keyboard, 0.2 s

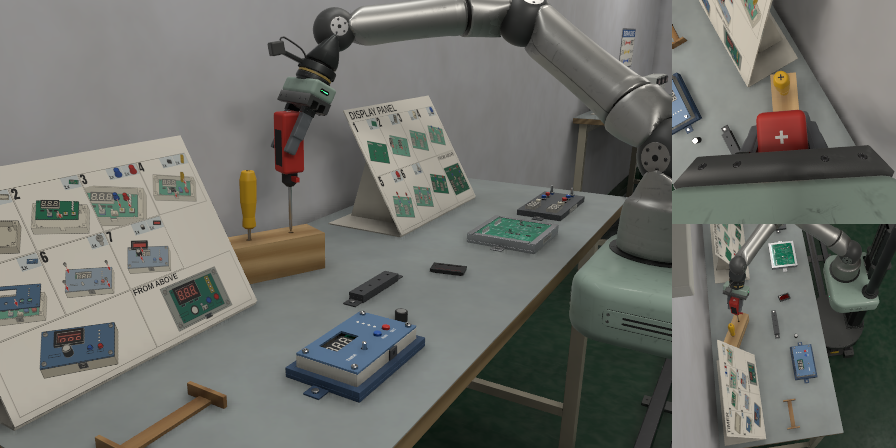R -92 187 1143, -40 88 -25, -52 0 85, 42. Base. Camera 422, 0 28 96, 100 0 0

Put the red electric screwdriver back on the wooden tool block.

> d1 f8 x41
